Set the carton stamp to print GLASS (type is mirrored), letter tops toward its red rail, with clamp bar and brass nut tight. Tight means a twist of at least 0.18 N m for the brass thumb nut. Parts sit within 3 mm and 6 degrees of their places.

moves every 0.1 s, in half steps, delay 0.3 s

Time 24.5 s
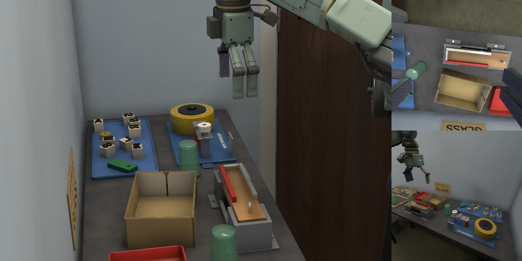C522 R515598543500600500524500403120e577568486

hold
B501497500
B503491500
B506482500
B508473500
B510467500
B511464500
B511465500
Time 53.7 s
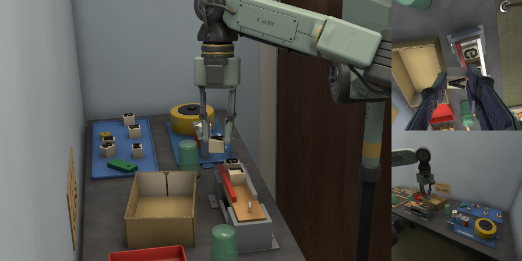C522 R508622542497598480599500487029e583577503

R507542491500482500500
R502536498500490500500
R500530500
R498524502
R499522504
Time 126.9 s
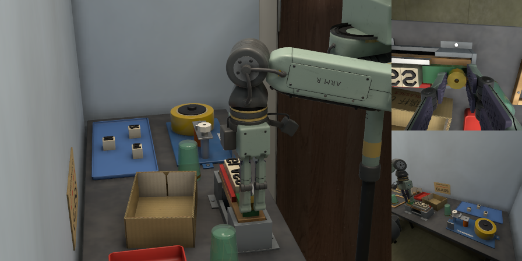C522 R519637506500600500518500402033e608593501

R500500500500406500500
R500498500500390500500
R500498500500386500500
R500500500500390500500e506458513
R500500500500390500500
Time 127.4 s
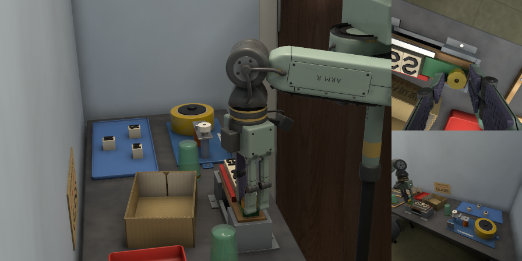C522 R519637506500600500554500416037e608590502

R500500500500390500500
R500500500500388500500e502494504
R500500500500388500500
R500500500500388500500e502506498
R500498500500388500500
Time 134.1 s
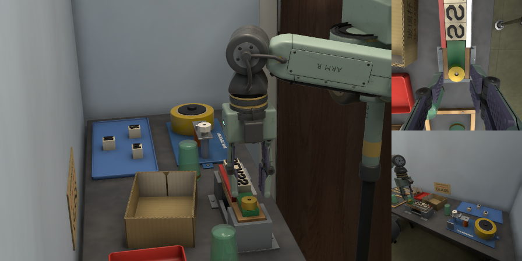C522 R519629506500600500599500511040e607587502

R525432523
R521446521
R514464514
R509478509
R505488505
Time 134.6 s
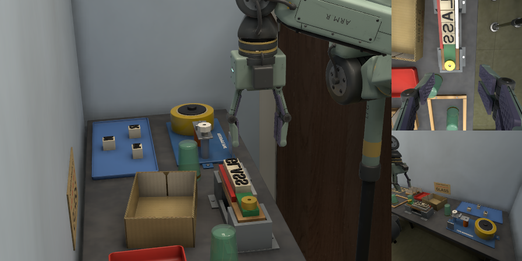C522 R524608511500600500599500511070e609577506

R502496502
hold
hold
R500500500
hold
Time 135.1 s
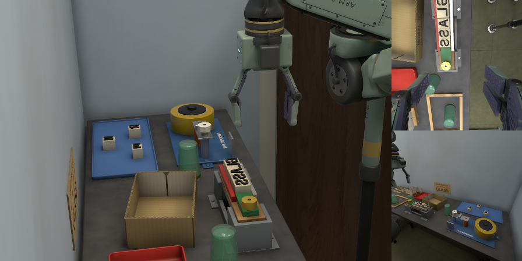C522 R526602514500600500599500511080e610575507

hold
hold
hold
hold
hold
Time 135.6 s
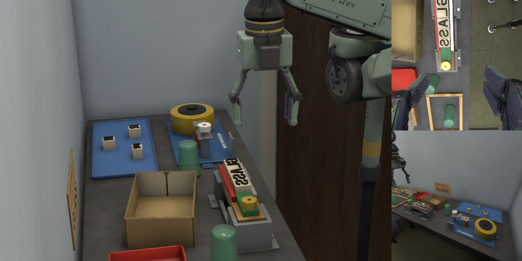C522 R526602513500600500599500511080e610575507

hold
hold
hold
hold
hold
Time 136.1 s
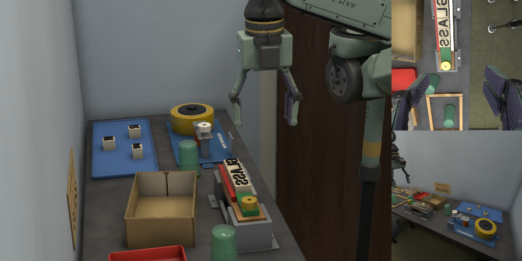C522 R526602513500600500599500511080e610575507

done
